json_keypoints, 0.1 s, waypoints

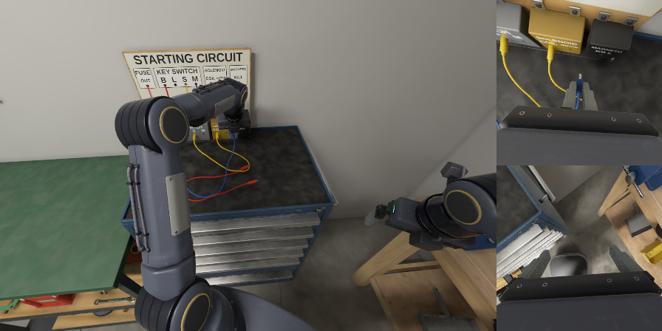R 376 -176 148, 34 0 -94, 0 -100 0, 110. L 604 364 85, 27 20 -94, 57 -82 -1, 10. Base. Head 25 45. Camera 46 35 560, 64 30 -71, 43 -90 0
{"right": {"points": [334.7, -175.7, 260.8, 375.4, -111.0, 147.8, 375.9, -241.0, 148.2]}, "left": {"points": [570.8, 339.8, 197.8, 612.4, 351.2, 84.8, 595.0, 376.2, 85.0]}, "base": [0.0, 0.0, 0.000], "head": [0.442, 0.785]}

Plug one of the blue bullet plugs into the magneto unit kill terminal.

{"right": {"points": [334.5, -176.6, 261.0, 374.9, -111.1, 148.3, 375.4, -241.1, 147.9]}, "left": {"points": [601.9, 316.2, 165.8, 642.6, 328.2, 53.1, 632.2, 345.8, 53.1]}, "head": [0.438, 0.785]}
